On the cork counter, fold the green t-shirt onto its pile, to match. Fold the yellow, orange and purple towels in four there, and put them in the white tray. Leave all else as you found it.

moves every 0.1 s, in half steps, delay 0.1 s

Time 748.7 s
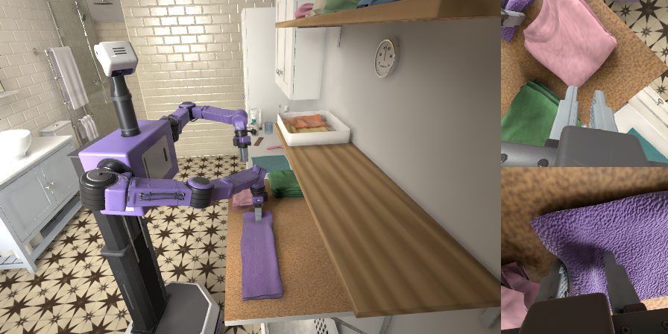C528 R501694491501600491502491400043e452618431 L485650549506597476445523580017e408596602

hold
R498504504503500500495
hold
R498506504503500500495
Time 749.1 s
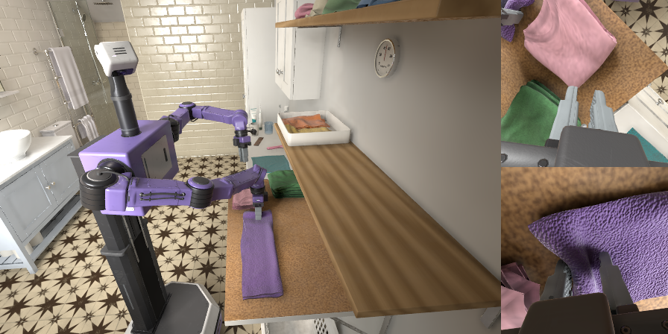C528 R501694491501600491502491400034e452618431 L485650549506597476445523580017e408596602

hold
R500504506501500501495
hold
R500506506503498500495
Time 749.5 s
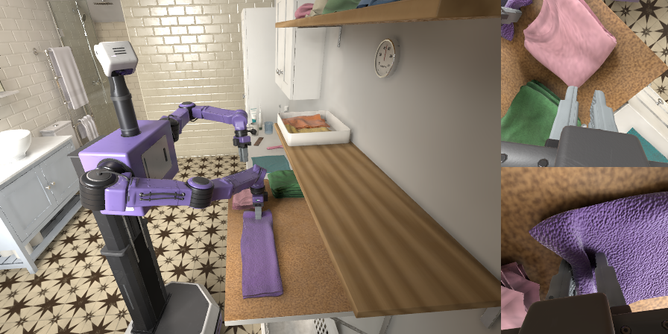C528 R501694491500600491501491400026e451618432 L485650549506597476445523580017e408596602

R498506504
R498504504503500500495
hold
R500504503501500501495
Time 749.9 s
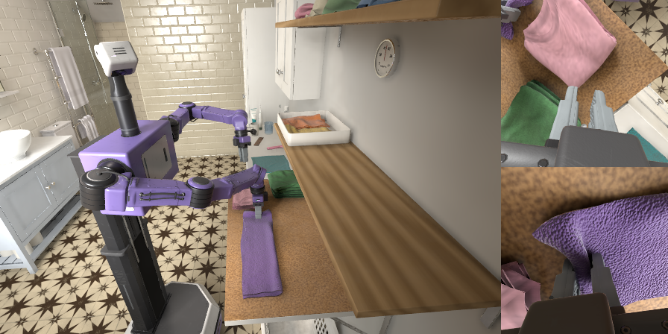C528 R501694491501600492502492400019e452618431 L485650549506597476445523580017e408596602

hold
R499506501501500501495
hold
R499504501
hold
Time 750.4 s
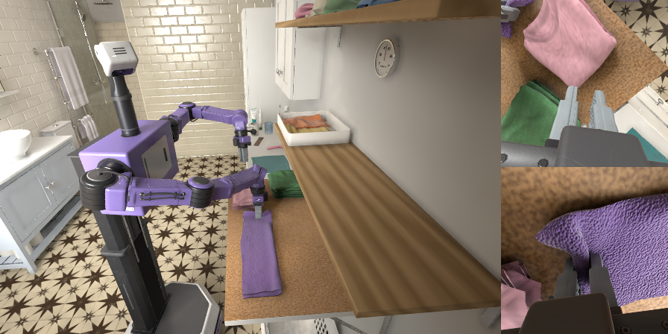C528 R501694491500600492502492400016e452618431 L485650549506597476445523580017e408596602

R500504503500500500495
R499506501
R499506501500500500505
R499504501
hold
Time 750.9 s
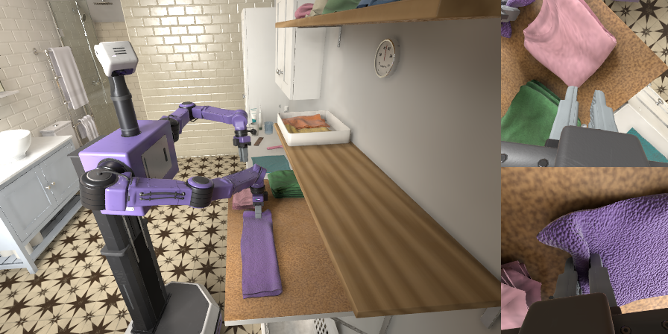C528 R501694491501600491502491400015e452618431 L485650549506597476445523580017e408596602

hold
hold
R499474496504500502504
R499448490507500502500
R500426479507500502504
